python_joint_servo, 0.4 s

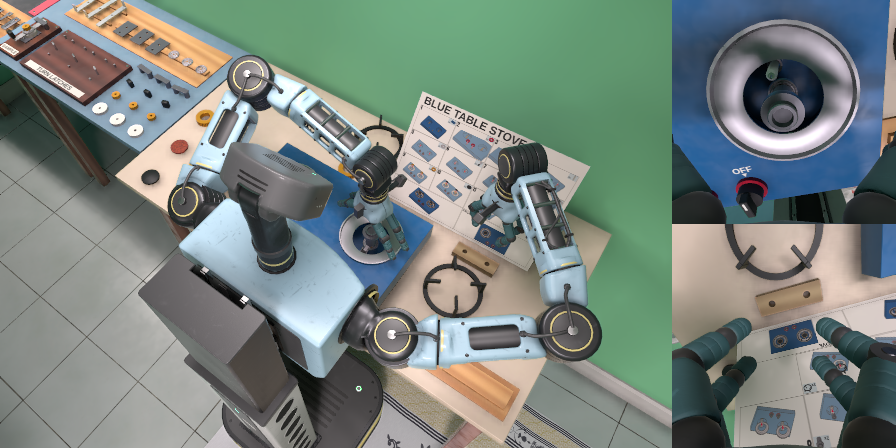R joints 105 60 -88 107 102 -103 -27, 443 -259 166, -1 0 -100, 25 97 0, 50, tips 19 -33 131, 19 33 131, -19 33 131, -19 -33 131. L joints 117 14 -101 114 -67 76 -10, 319 -26 110, 0 0 -100, -26 -97 0, 112, tips 18 92 115, 19 -92 115, -19 -92 115, -19 90 116. Torso joints 581. Base. Camera -208 -353 1120, 41 34 -85, 60 -80 -3
right.servo_j([1.837, 1.051, -1.530, 1.866, 1.783, -1.793, -0.479])
right.gripper.move(0.050)
right.move_thumb(0.019, -0.033, 0.131)
right.move_index(0.019, 0.033, 0.131)
right.move_middle(-0.019, 0.033, 0.131)
right.move_ring(-0.019, -0.033, 0.131)
left.servo_j([2.048, 0.241, -1.763, 1.987, -1.167, 1.329, -0.182])
left.gripper.move(0.112)
left.move_thumb(0.018, 0.092, 0.115)
left.move_index(0.019, -0.092, 0.115)
left.move_middle(-0.019, -0.092, 0.115)
left.move_ring(-0.019, 0.090, 0.116)
torso.move(0.581)
base.move(0.000, 0.000, 0.000)

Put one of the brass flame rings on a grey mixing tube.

right.servo_j([1.837, 1.050, -1.530, 1.867, 1.783, -1.793, -0.478])
left.servo_j([2.066, 0.273, -1.741, 1.978, -1.137, 1.366, -0.207])
left.move_thumb(0.018, 0.084, 0.120)
left.move_index(0.019, -0.083, 0.121)
left.move_middle(-0.019, -0.083, 0.121)
left.move_ring(-0.019, 0.083, 0.121)
